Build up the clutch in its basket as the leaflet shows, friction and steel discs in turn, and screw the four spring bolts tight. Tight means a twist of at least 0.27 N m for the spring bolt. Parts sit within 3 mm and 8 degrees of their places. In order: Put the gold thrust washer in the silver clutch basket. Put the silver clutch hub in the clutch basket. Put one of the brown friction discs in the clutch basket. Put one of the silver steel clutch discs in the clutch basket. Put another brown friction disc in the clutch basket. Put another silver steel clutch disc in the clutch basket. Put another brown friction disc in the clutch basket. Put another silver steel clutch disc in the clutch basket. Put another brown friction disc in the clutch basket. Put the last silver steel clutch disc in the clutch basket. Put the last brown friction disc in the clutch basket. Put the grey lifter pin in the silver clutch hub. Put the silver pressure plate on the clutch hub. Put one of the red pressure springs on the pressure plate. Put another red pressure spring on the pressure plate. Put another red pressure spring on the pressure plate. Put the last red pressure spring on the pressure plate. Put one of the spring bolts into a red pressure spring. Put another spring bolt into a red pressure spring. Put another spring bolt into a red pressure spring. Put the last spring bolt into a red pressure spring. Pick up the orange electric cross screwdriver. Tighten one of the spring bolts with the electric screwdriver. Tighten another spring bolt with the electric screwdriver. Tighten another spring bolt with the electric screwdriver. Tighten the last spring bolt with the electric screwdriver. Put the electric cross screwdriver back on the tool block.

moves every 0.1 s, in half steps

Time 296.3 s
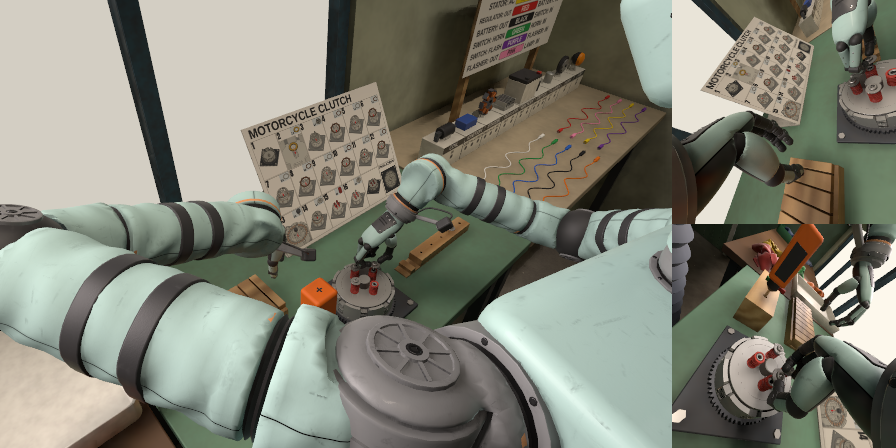C541 R529657397501600498408500460006t515526590i515552591m506537561e617626390 L482644383500600500498500400028t513481604i520441606m506441605e443567306

R500498500508500503500t500502500i500498500
R499498502515498503500t500503499i500497499m500500498
R502498501510498503500t500504499m500500497
R503498500504500501500t500503499
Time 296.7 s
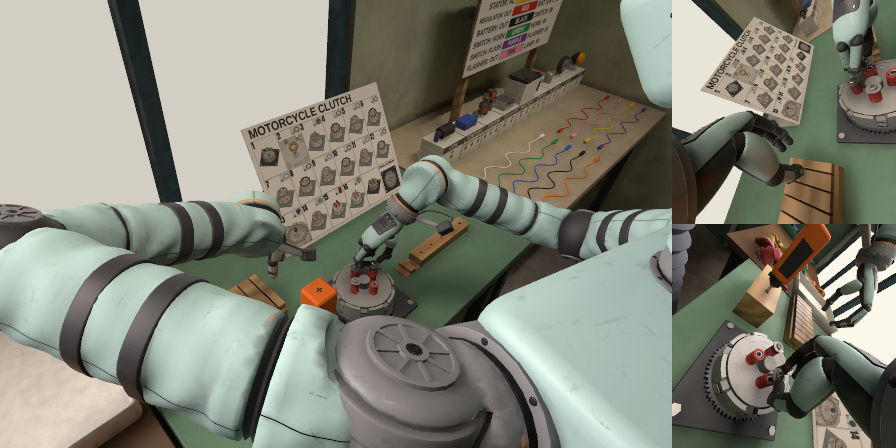C541 R529657398499600505409501459006t514526590i515551591m506537559e618626389 L482644383500600500498500400028t513481604i520441606m506441605e443567306

R501500498m500500497
R501502498t500502499i500498499
R501502498m500500499
R501502498t500501500m500500501
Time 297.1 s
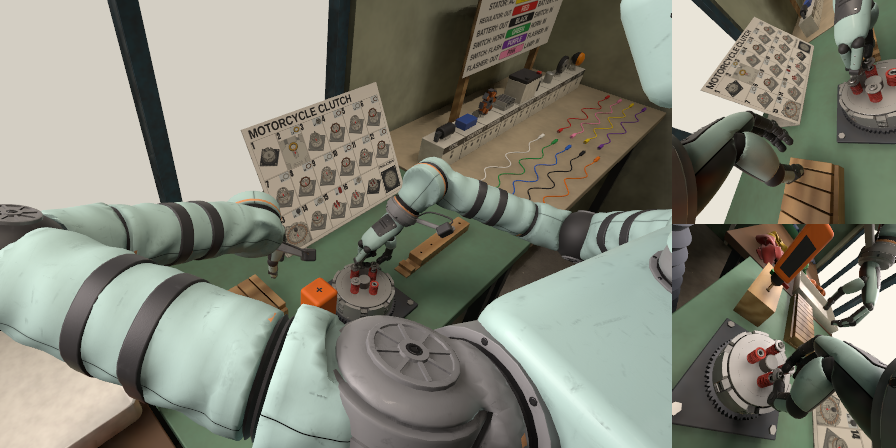C541 R528658398499600505409502460006t514526590i515551591m506537557e618626389 L482644383500600500498500400028t513481604i520441606m506441605e443567306

Ri500499500m500500502
hold
Rm500500502
hold
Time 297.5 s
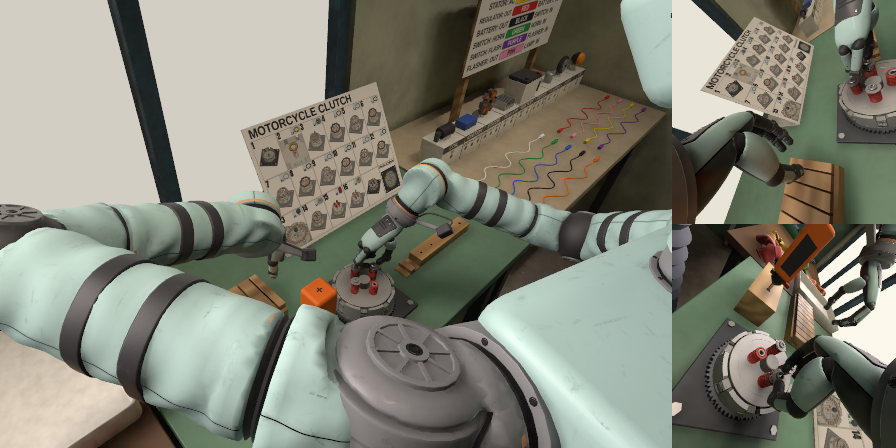C541 R528658398499600505409502460006t514526591i515552592m506537558e618626389 L482644383500600500498500400028t513481604i520441606m506441605e443567306

Rm500500502
R501500498t501500500
R501502498
R503502500
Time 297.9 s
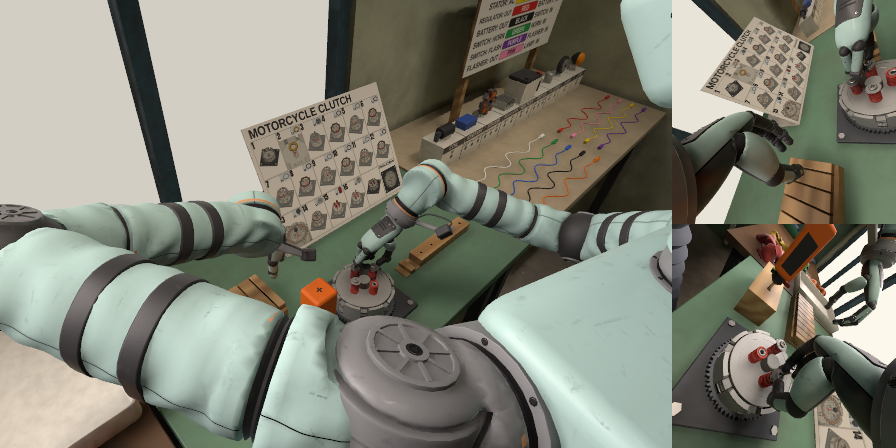C541 R528659398499600505409502460006t515526591i515551592m506537560e618627389 L482644383500600500498500400028t513481604i520441606m506441605e443567306

R503502500m500500501
Rt499500500
R502498497
hold
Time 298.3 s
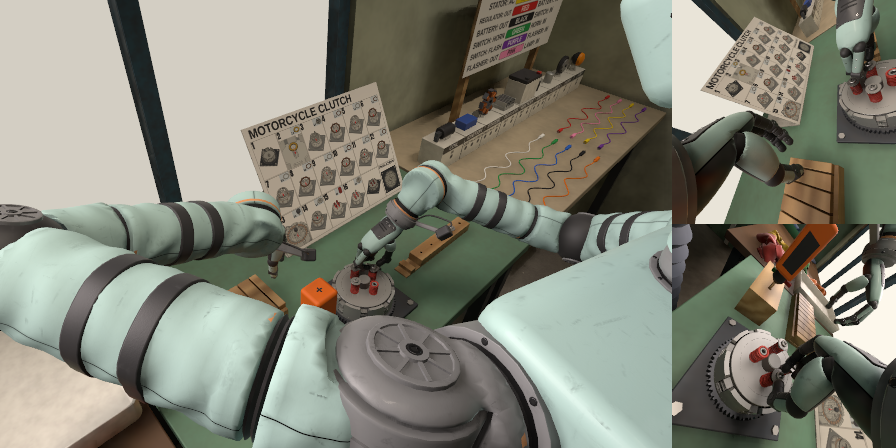C541 R529660398499600505409502460006t514526591i515551592m506536561e618627388 L482644383500600500498500400028t513481604i520441606m506441605e443567306

hold
hold
hold
Rt500499500i500501500
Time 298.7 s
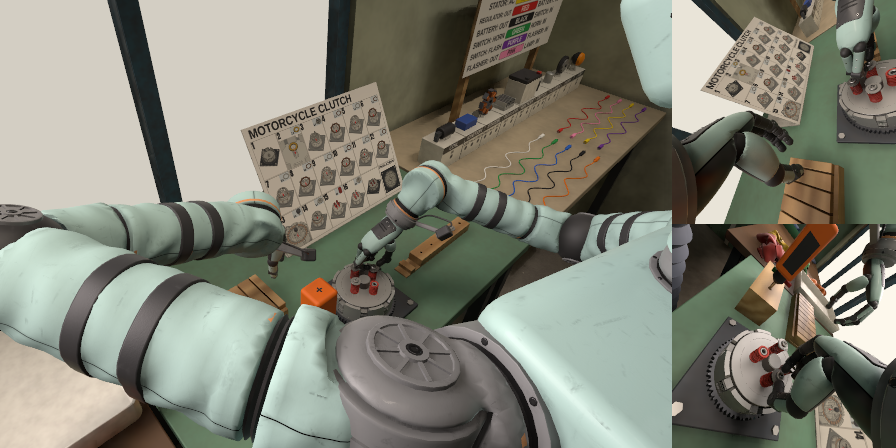C541 R529660398499600505409502460006t514526591i515551592m506536561e618627388 L482644383500600500498500400028t513481604i520441606m506441605e443567306

Rt500498500i500502500
Rt500497500i500503500
Rt500497501i500503500
Rt500495500i499506500
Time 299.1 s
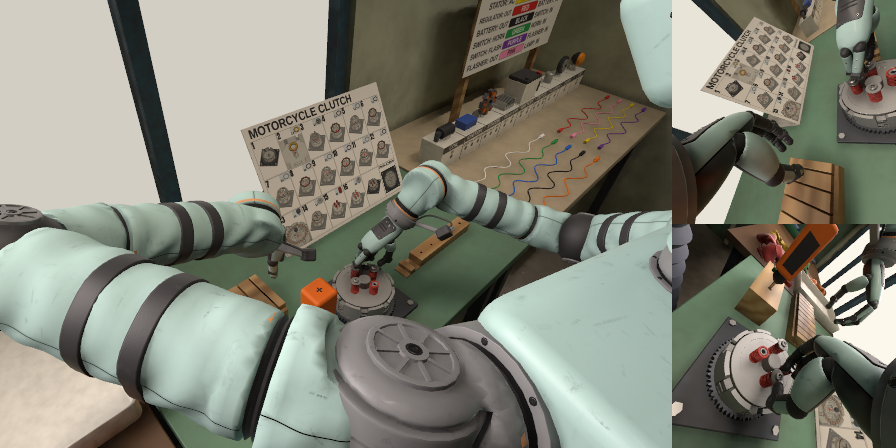C541 R529660398499600505409502460010t514523591i515554592m506536561e618627388 L482644383500600500498500400028t513481604i520441606m506441605e443567306

Rt500497500
Rt500498499m500500501
hold
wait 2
R502484501t500501500i500499500
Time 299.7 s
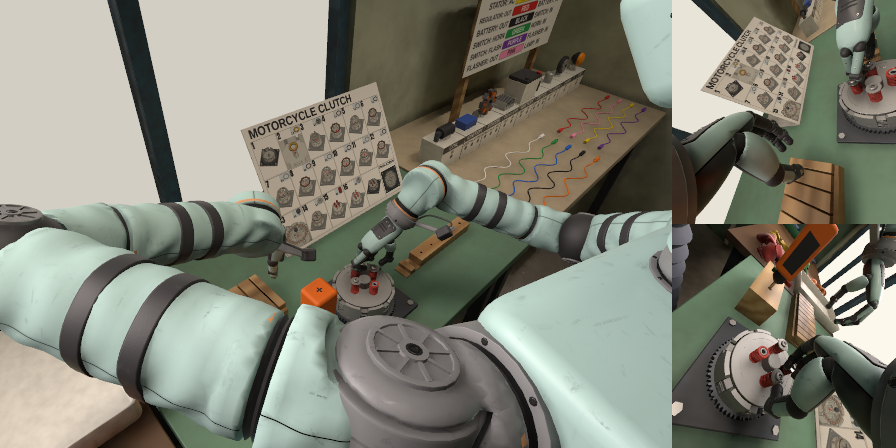C541 R529660398499600505409502460015t514520591i514559592m506536562e618627388 L482644383500600500498500400028t513481604i520441606m506441605e443567306

R507468507500502500500
R521462535497506500500
R537462561496512502500
R548468574496514502500
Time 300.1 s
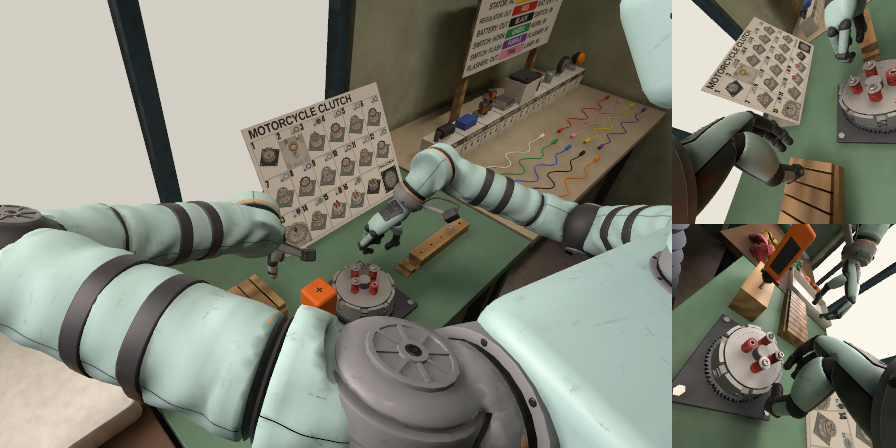C541 R533653406499600504407500464014t514521591i514558592m506536562e621623392 L482644383500600500498500400028t513481604i520441606m506441605e443567306

R555478577494514501500
R561492572496514499500
R566506565498514499500
R569518562500514500500
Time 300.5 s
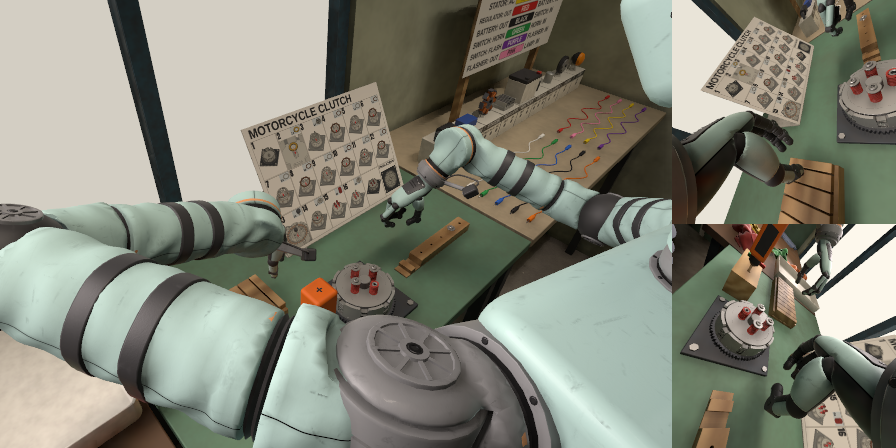C541 R546651422499600501403499474014t514521591i514558592m506536562e630620394 L482644383500600500498500400028t513481604i520441606m506441605e443567306

R571524559499514502500
R572526557498514499500
R572530555500512497500
R572534550501510498500e521504491
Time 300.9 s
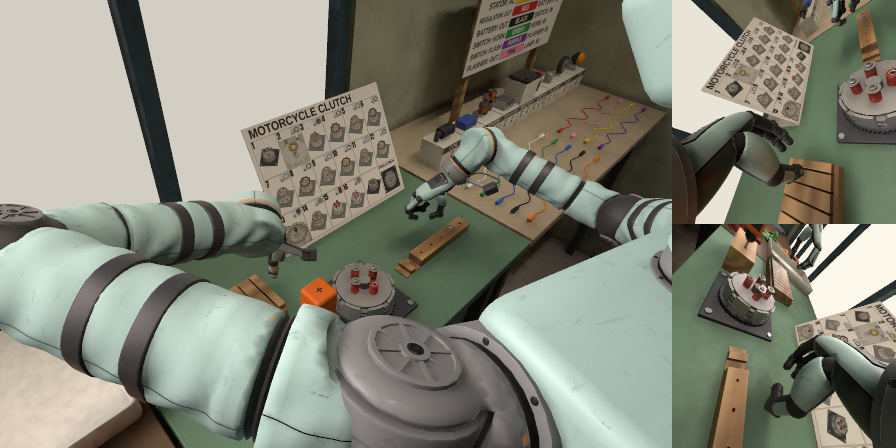C541 R561658436499600499401499484014t514521591i514558592m506536562e637619393 L483644383500600500498500400028t513481604i520441606m506441605e443567306

R573536546500510500500
R574540541501510498500
R572540537504508498500
R551530525501506498500
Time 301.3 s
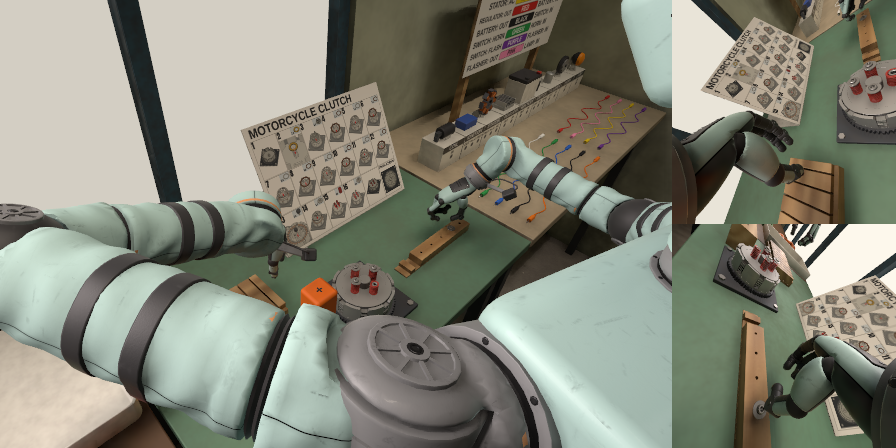C541 R578667446499600500400499491014t514521591i514558592m506536562e642620391 L483644383500600500498500400028t513481604i520441606m506441605e443567306

R528516513501504498500
R512506507
R506500502
R503498500
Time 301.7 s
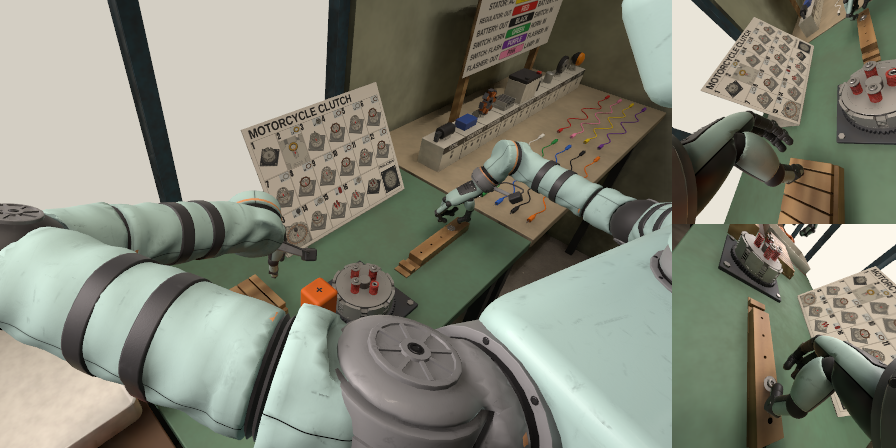C541 R582670448500600500400500493014t514521591i514558592m506536562e643619391 L483644383500600500498500400028t513481604i520441606m506441605e443567306

hold
hold
R500500500
R502504504
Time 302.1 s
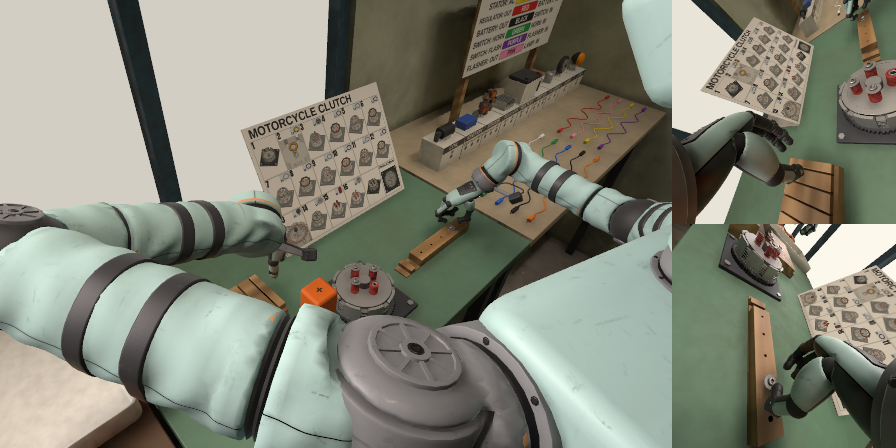C541 R582670449500600500400500493014t514521591i514558592m506536562e642619391 L483644383500600500498500400028t513481604i520441606m506441605e443567306

R502508501
R501512498500502500500
R500514497
R501516498
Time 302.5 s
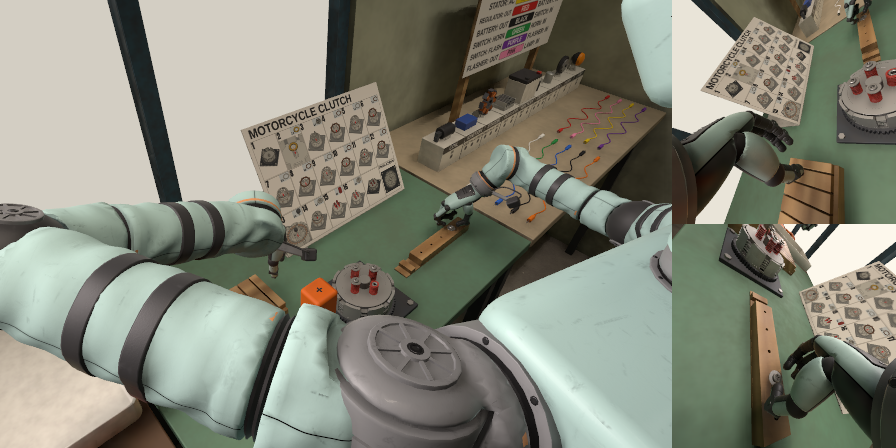C541 R582674449500600500400500494014t514521591i514558592m506536562e641620391 L483644383500600500498500400028t513481604i520441606m506441605e443567306

R501514498
R500510497
hold
hold
Rt500502500i500497500
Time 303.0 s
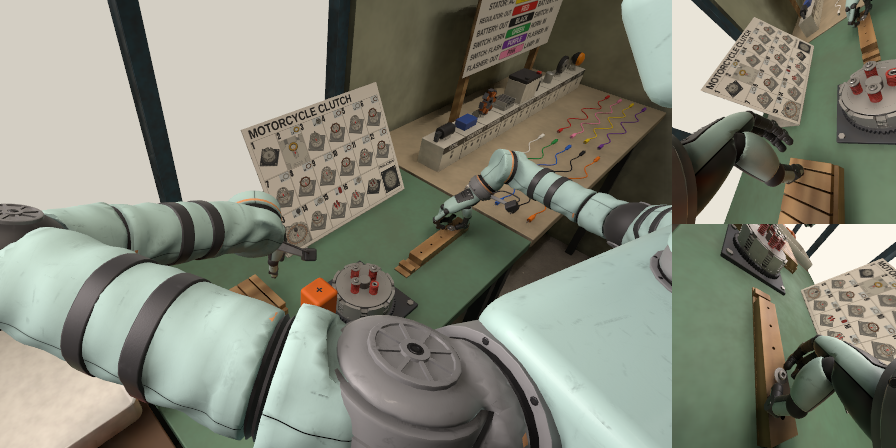C541 R582676449500600500400500494014t514521591i514558591m506536562e640621390 L483644383500600500498500400028t513481604i520441606m506441605e443567306

Rt500504500i500495500
R501498498
Rt500504500i500497500
Rt500499500i500499500
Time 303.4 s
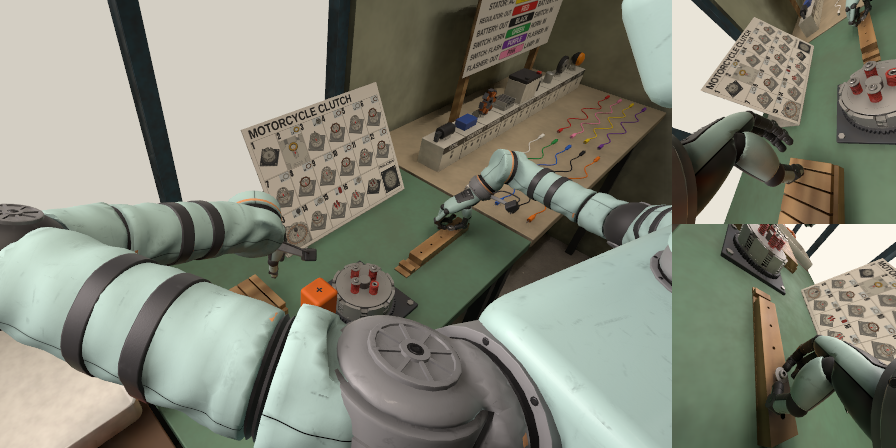C541 R582676449500600500400500494009t514524591i515554591m506536562e640621390 L483644383500600500498500400028t513481604i520441606m506441605e443567306

Rt500501499i500498499m500500499
Rt501504498i501495498m500500497
hold
Rm500500497
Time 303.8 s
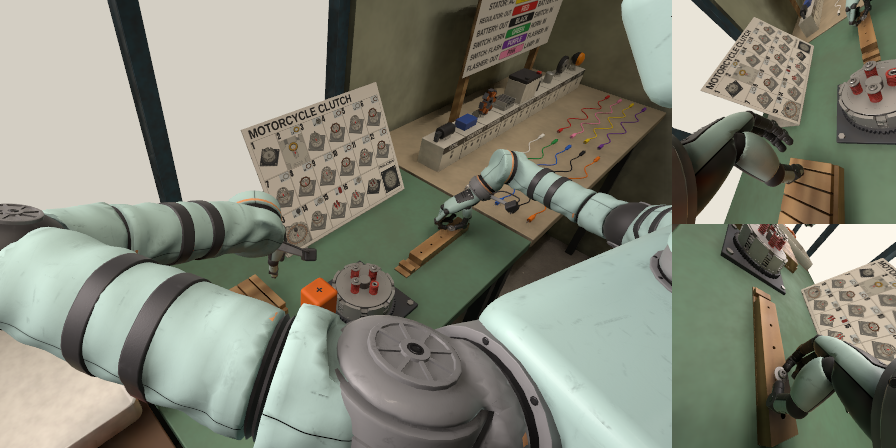C541 R582676449500600500400500494007t514525590i515552591m506537560e640621390 L483644383500600500498500400028t513481604i520441606m506441605e443567306

Rt500502499i500498500m500500497
hold
Rm500500498
hold
Rt500501500
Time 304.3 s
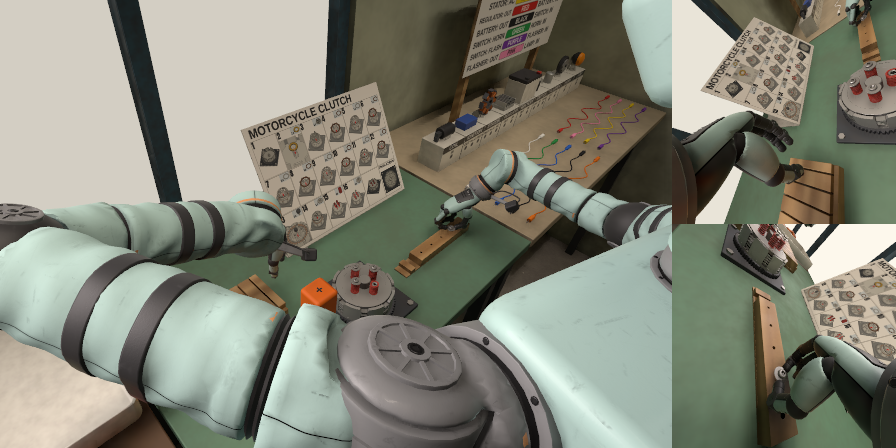C541 R582676449500600500400500494007t514525590i515552591m506537557e640621390 L483644383500600500498500400028t513481604i520441606m506441605e443567306

Ri500499500
Rt500499500i500501500m500500501
Rt500499500
Rt500498500i500502500
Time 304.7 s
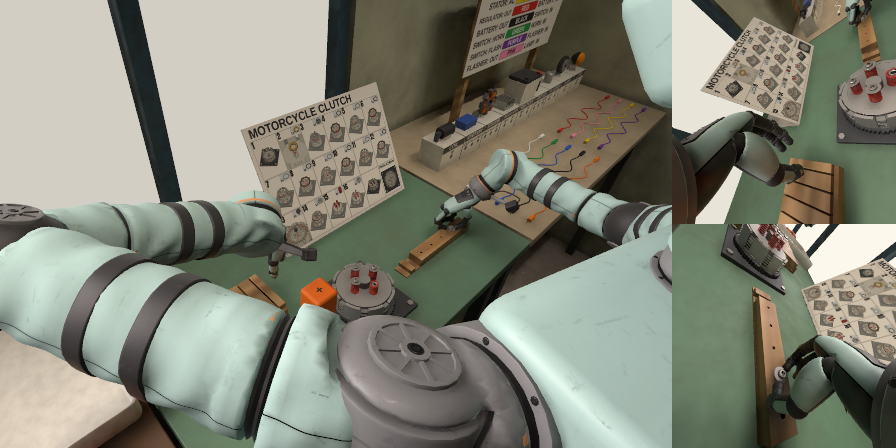C541 R582676449500600500400500494009t514524591i515553591m506537557e640621390 L483644383500600500498500400028t513481604i520441606m506441605e443567306

Rt500497500i500503500
Rt499496500i499504500
hold
Ri499503500
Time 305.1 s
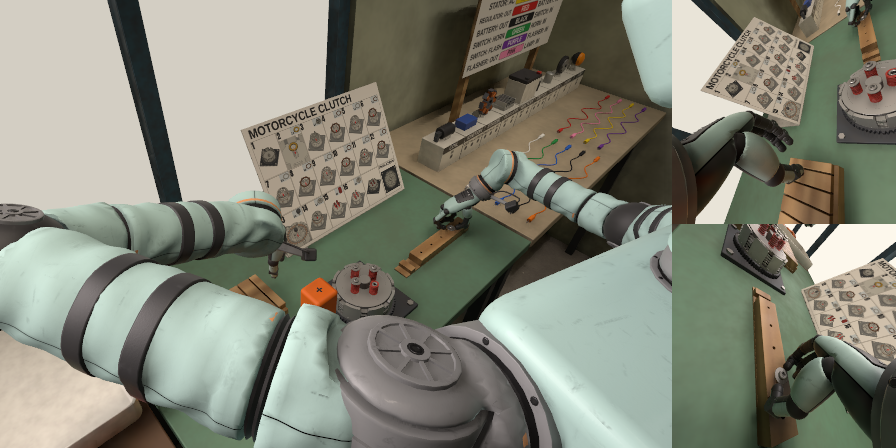C541 R582676449500600500400500494014t514520590i514556591m506537557e640621390 L483644383500600500498500400028t513481604i520441606m506441605e443567306

Rt500500499
hold
R501496496t501501500
R501494496
hold
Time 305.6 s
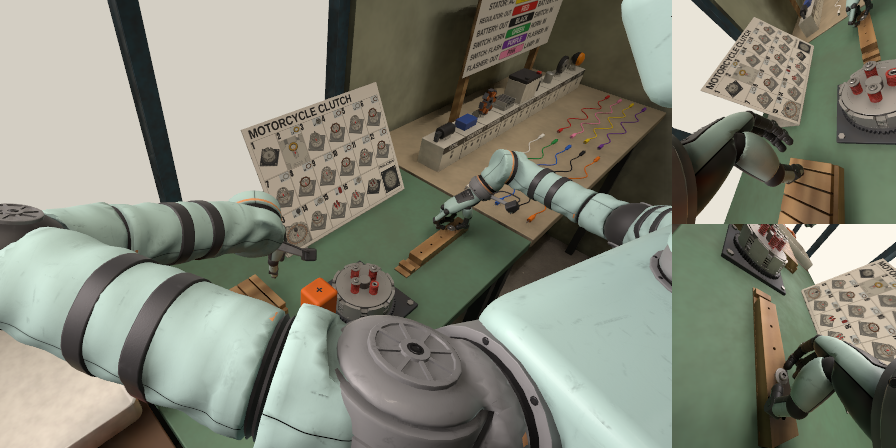C541 R582676449500600500400500494015t514520590i514558591m506537557e640621390 L483644383500600500498500400028t513481604i520441606m506441605e443567306

R500498497m500500503
R500500497m500500504
hold
Ri500500501
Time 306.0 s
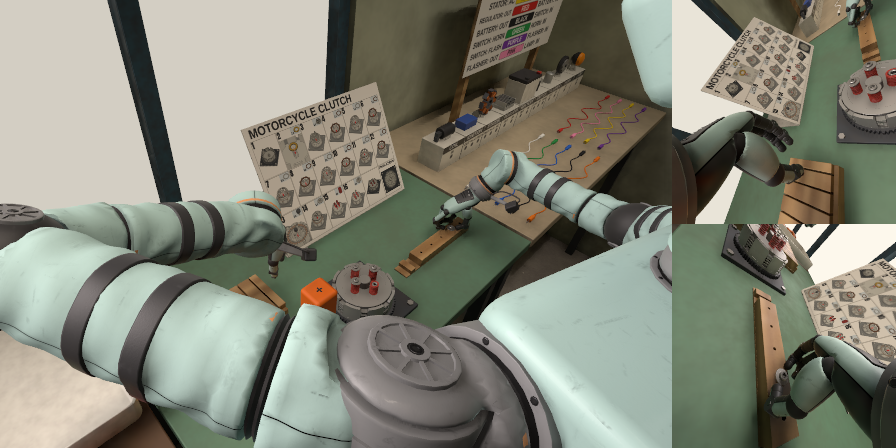C541 R582676449500600500400500494014t514520590i514558591m506537561e640621390 L483644383500600500498500400028t513481604i520441606m506441605e443567306

hold
hold
Rt500505500i500495500m500500501
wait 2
Rt500499500i500501500
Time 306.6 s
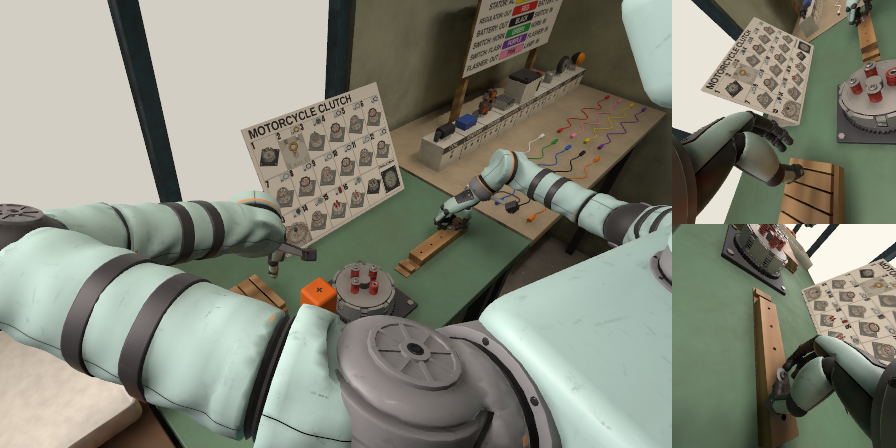C541 R582676449500600500400500494009t514524591i515554591m506536562e640621390 L483644383500600500498500400028t513481604i520441606m506441605e443567306

Rt500501499i500499499m500500499
Rt501503498i501496498m500500497
Rt501505498i501495498
Rt501505498i501494498m500500497
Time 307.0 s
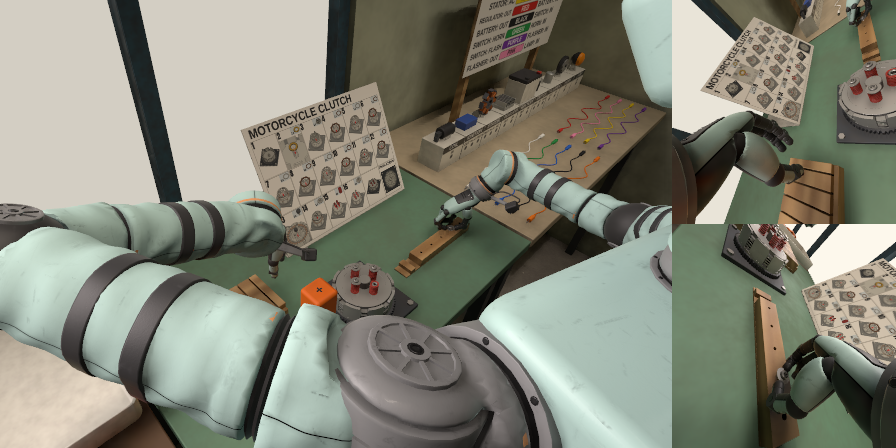C541 R582676449500600500400500494008t515524590i515553590m506537560e640621390 L483644383500600500498500400028t513481604i520441606m506441605e443567306

Rt500505499m500500497
hold
Rt500506498m500500497
Ri501495499
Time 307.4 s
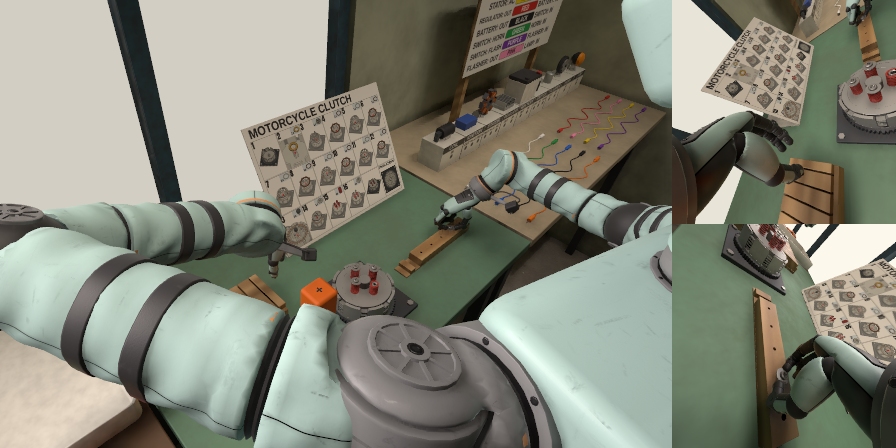C541 R582676449500600500400500494007t514525590i515552590m506537557e640621390 L483644383500600500498500400028t513481604i520441606m506441605e443567306

R502496497m500500497
R502490497
R502482497
R501474496t501503499i500496498m500501499
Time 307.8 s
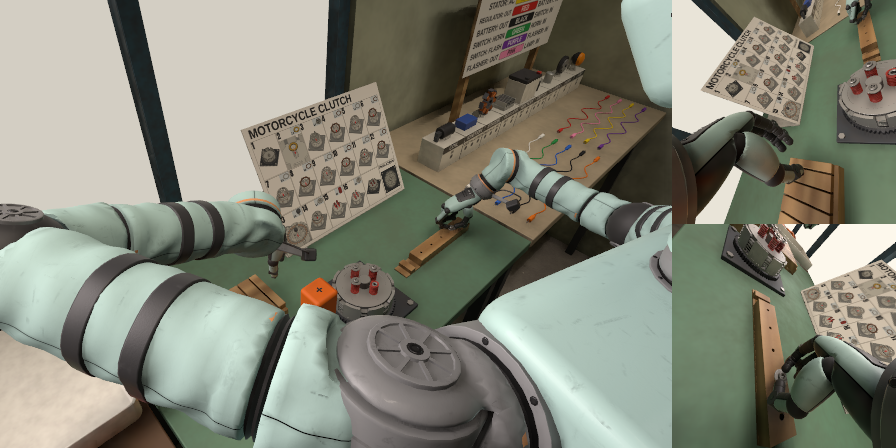C541 R582675448500600500400500494005t514526589i515551591m506537554e641621390 L483644383500600500498500400028t513481604i520441606m506441605e443567306

R497466490
R480458473500498500500t501502500i500497499m500500501
R457454447500494500500m500500502
R445454430500492500500
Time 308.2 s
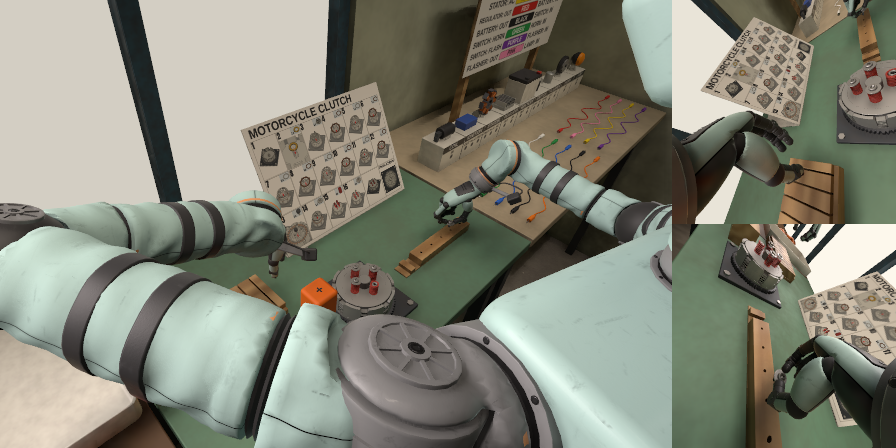C541 R577666442500600501400501492006t514526590i515551591m506537554e645620389 L483644383500600500498500400028t513481604i520441606m506441605e443567306

R438454425497490500500e495512494
R435456426497488500500i500498499
R434460427497486500500t500501500i500499500
R431462428497484500500m500500501
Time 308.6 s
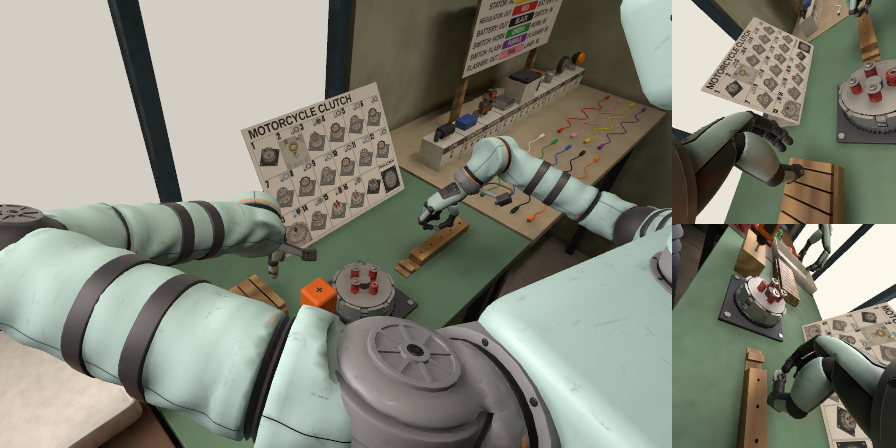C541 R563657426501600500401501483006t514526590i515551591m506537555e643622389 L483644383500600500498500400028t513481604i520441606m506441605e443567306

R430462427497482500500i500501500m500499502
R432468426499484502500t501500500m500499503
R432476423499484502500m500500503
R430486422497486500500t500499500m500500503
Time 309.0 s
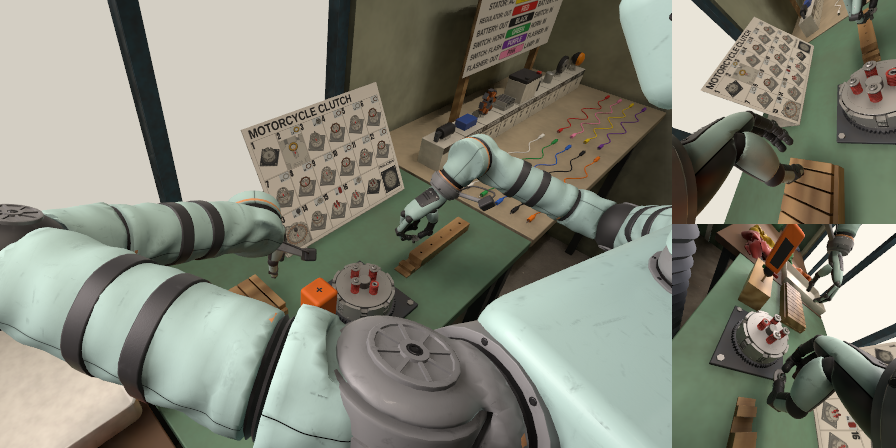C541 R548651410501600499404501471006t515526591i515552591m506536558e634622391 L482644383500600500498500400028t513481604i520441606m506441605e443567306

R430496422497486500500t500500499i500499500
R432504423497486500500t500501499i500498499
R432508423499488502500t500503499i500497499m500500498
R447514440499492502500t500504499
